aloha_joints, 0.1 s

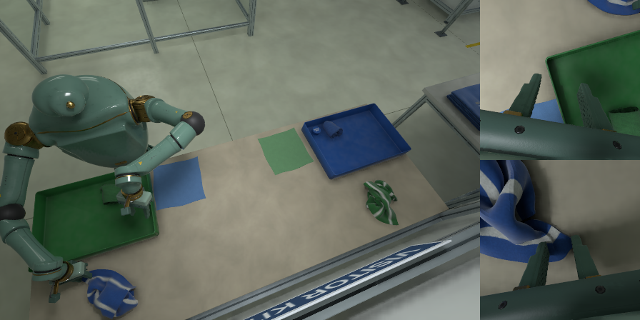R joints 83 26 -70 66 95 -102 68, 663 -204 18, 17 1 -98, 1 -100 -1, 31. L joints 131 38 -106 110 120 -80 64, 536 117 215, 32 -20 -93, -50 -86 1, 50. Torso joints 231. Base. Camera 850 390 1094, -42 19 -89, 34 94 4
[2.281, 0.671, -1.848, 1.923, 2.087, -1.389, 1.109, 0.45, 1.448, 0.453, -1.213, 1.148, 1.663, -1.774, 1.179, 0.28, 0.231, 0.000, 0.000, 0.000]

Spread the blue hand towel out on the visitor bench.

[2.282, 0.670, -1.848, 1.921, 2.089, -1.389, 1.108, 0.45, 1.446, 0.451, -1.215, 1.143, 1.660, -1.773, 1.176, 0.28, 0.231, 0.000, 0.000, 0.000]
